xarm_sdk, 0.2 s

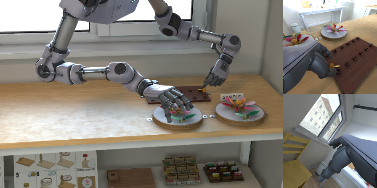R 406 -235 217, 67 -20 -71, 67 -25 70, 96, tips 15 -12 123, 26 105 124, 5 106 125, -16 106 122, -40 102 103. L 298 428 58, -53 -8 -85, -29 95 10, 21, tips 15 -21 124, 23 -72 126, 5 -44 74, -11 -40 66, -27 -38 59. Base. Camera 897 -1605 930, -38 83 -41, 90 43 2
right.set_servo_cartesian([405.8, -235.5, 217.0, 135.5, -1.7, 71.5])
right.set_gripper_position(850)
right.move_thumb(15.0, -12.0, 123.1)
right.move_index(25.9, 105.4, 124.4)
right.move_middle(5.0, 106.3, 125.3)
right.move_ring(-16.1, 106.2, 121.7)
right.move_little(-39.7, 102.0, 103.2)
left.set_servo_cartesian([298.5, 428.3, 58.4, 173.6, -31.7, -159.4])
left.set_gripper_position(188)
left.move_thumb(15.1, -21.4, 124.0)
left.move_index(22.7, -71.7, 125.9)
left.move_middle(5.0, -43.6, 74.0)
left.move_ring(-11.3, -40.1, 66.0)
left.move_little(-27.1, -37.7, 59.4)
base.move(0.0, 0.0, 0.0)

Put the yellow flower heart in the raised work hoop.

right.set_servo_cartesian([405.7, -235.7, 216.7, 135.5, -1.7, 71.5])
left.set_servo_cartesian([298.6, 428.2, 53.9, 173.8, -31.4, -159.6])
left.set_gripper_position(189)
left.move_thumb(15.1, -20.8, 124.0)
left.move_index(22.9, -71.8, 125.8)
left.move_middle(5.0, -43.6, 74.2)
left.move_ring(-11.4, -40.3, 65.8)
left.move_little(-27.3, -37.8, 59.2)
